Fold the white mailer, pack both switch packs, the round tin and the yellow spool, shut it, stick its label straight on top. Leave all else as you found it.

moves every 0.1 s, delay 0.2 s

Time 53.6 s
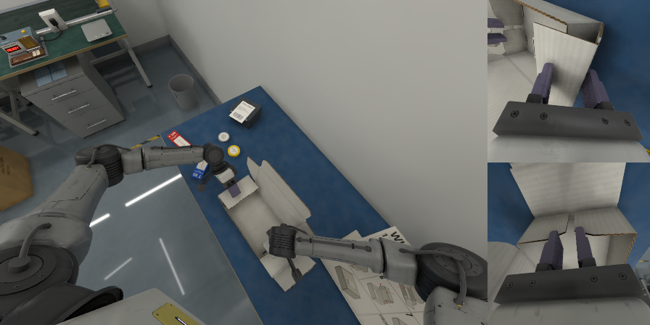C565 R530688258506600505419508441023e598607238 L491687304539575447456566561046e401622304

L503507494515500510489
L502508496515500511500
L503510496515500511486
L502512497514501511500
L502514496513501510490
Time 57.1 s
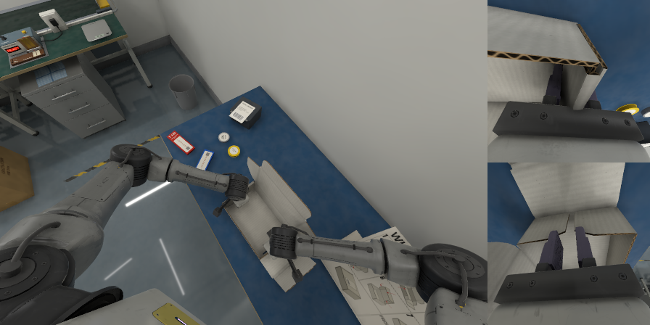C565 R530687258505600505418507443024e600607236 L492702303494599509441489580021e419627306

R509491481500518505500 L496517500504500503500
R510496481500519504500 L496518500504500504500e508504497
R510499482500519503500 L496518499503500503500
R510499482500518502500
R510499482500518502500e511503476
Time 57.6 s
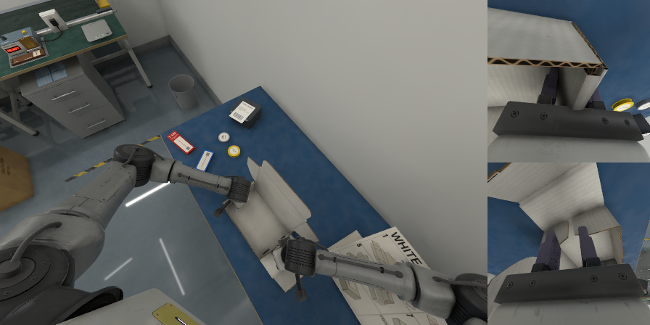C565 R534682249495600505405497469030e610608222 L491702304489598515442481580030e421627307

R510499482500519503500
R510499483500519503500
R510499483500518503500
R510499482500518503500
R511499482499519503500
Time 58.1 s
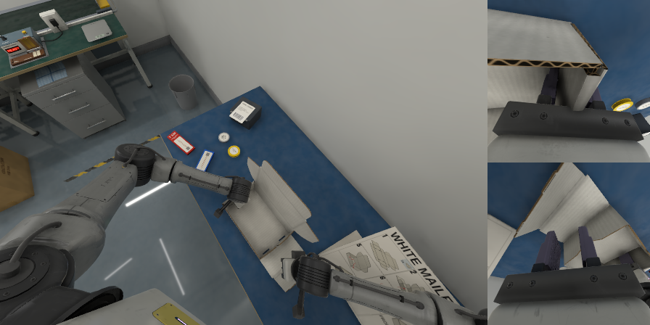C565 R539681240492599508400492504030e615610208 L491702304489598515443481580030e421627307

R511499483499518502500
R511499483500518502500e506498474
R510500482500519503500e506497474
R510501482500519503500
R510504482500518503500
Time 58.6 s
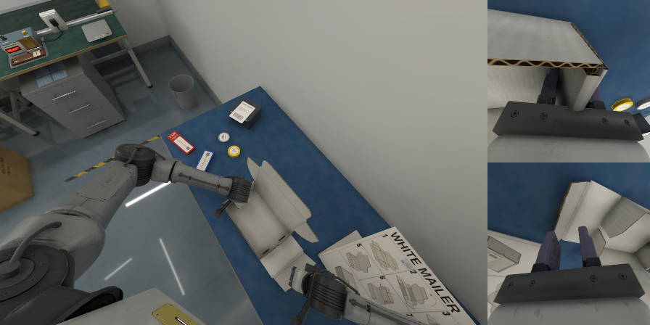C565 R544680231490599511409487538030e619610192 L491702304488598515443481580030e421627307

R511507482500518503500
R512514483500518503500
R512519483500518503500
R510519485500515503500
R508517488500511503500
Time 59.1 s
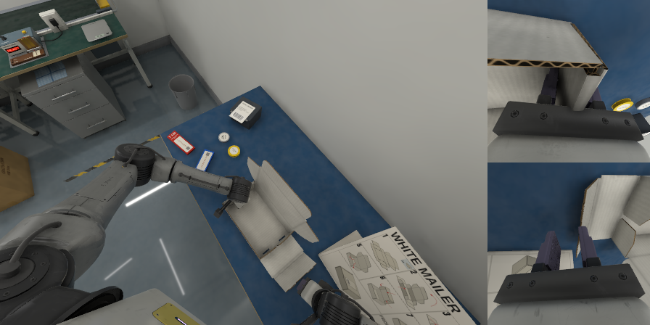C565 R550684223489598515428482567030e621609176 L491702304488598516443481580030e421627307

R505510492500506502500
hold
hold
hold
hold
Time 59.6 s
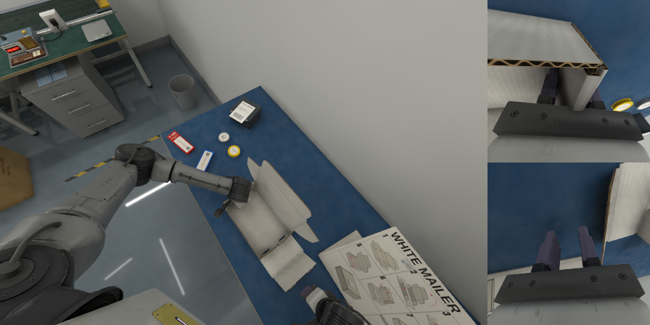C565 R553691218487598517442479579030e620610169 L491702304488598516443481580030e421627307

hold
R500500498
R499500497
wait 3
R493519510e493515517 L500511495495499496500
R485536522499500499500e485530532 L502506493490499492500
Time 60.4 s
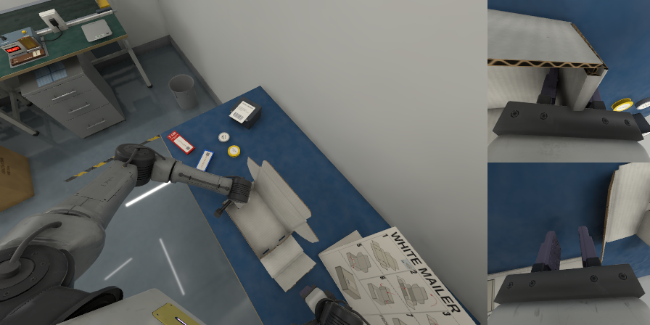C565 R553691218487598517442479579030e620610169 L491702304488598516443481580030e421627307

R477531531497500498500e480533543 L500505495493500494500
R477516531495500497500
R484504522501500500500
R492497510508500505510
R496494502512500509500
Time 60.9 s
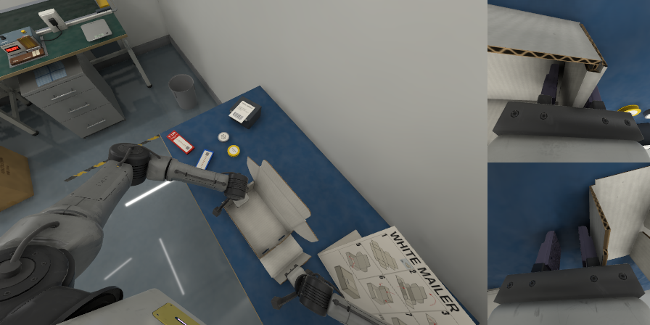C565 R543702231490599513441483579028e612623186 L492701303496600506441493581029e418626307

R496489503515500511516
R495488504516500512500
R493489507516500512500
R491490510516500512500
R490491511516500512500e497502482
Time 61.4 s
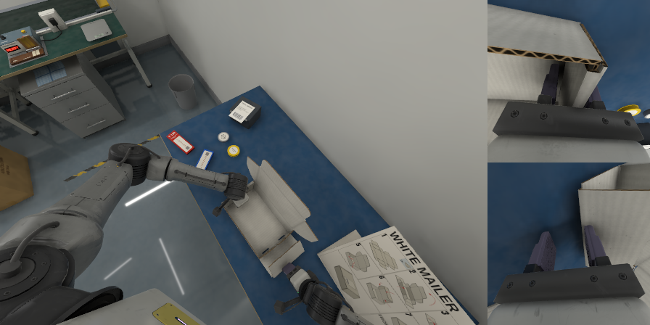C565 R541698234473589537447455572045e614621176 L492701303496600506441493581029e418626307

R489492512516500512500e495505483
R488492514516500512500e491510482
R489493513516500512500e487514480
R489494513514500510500e485515481
R489494513507500505500e490511497 L497506498
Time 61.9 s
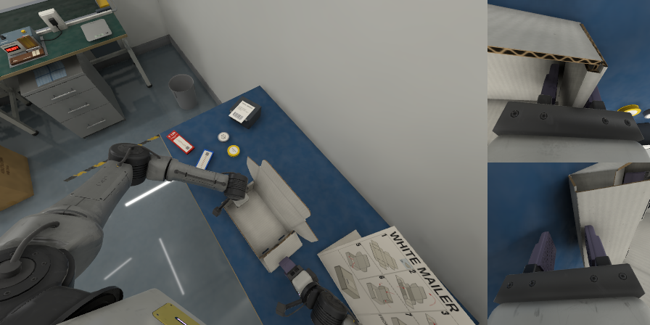C565 R536692241456566561461425553046e612623166 L492701303496600506441493581029e418626307

R488493514e497506513
R491496510e500503514
Re500501506
hold
hold
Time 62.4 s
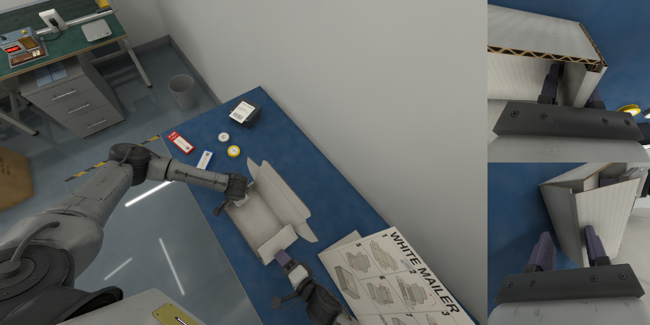C565 R532689247451557567466418546046e608627165 L492701303496600506441493581029e418626307

hold
R496498505494500496500
R492495511488500492500
R490496514486500490500
R490499512485500489500
R489501512484500488500
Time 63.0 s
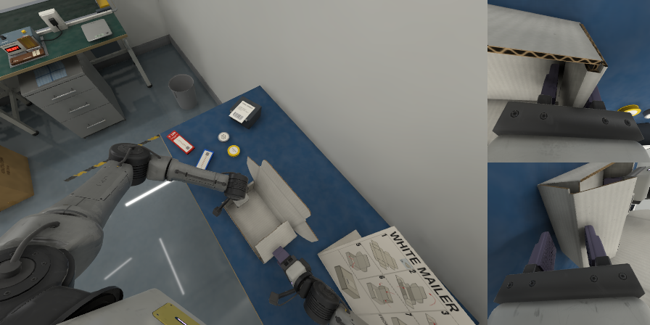C565 R530688249455565562462424552046e610626173 L492702303496600506441493581029e418626307

R490503511484499489496
R493505508485499489500
R496507503485500489489
R497508502484500488500e488500537
R497510501484500488490e486500538
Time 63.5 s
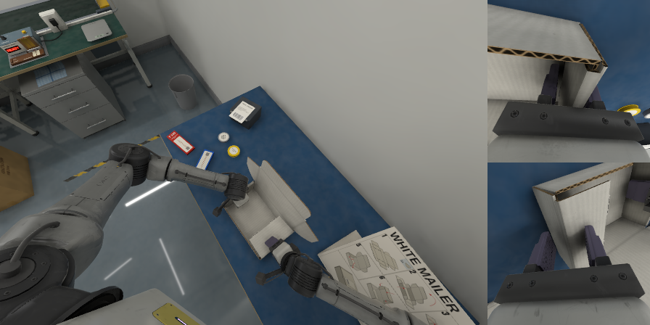C565 R526688256471587540448450570046e608626197 L492702303496600506441493581029e418626307

R498511501485500489500
R499513500486500490490
R499514499488500491500
R498514500491500493490
R500518498493500495490
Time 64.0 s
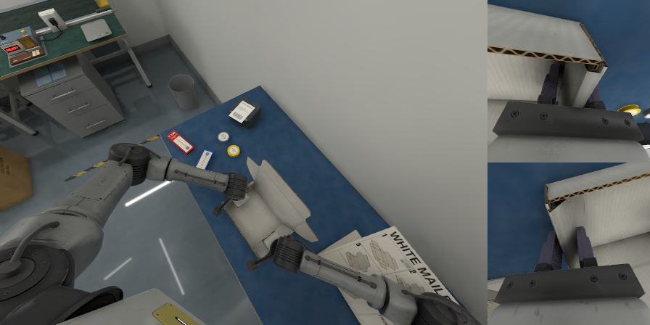C565 R526692256491599513442484580021e601626215 L492701303496600506441493581029e418626307

R500520497495500497491
R501519497
R501515496
R501510496
R500507497
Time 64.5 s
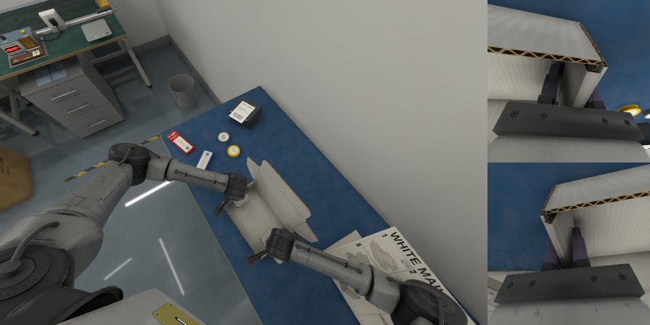C565 R526697255500600500441500581014e596628219 L492701303497600506441493581029e418626307

hold
hold
hold
hold
hold
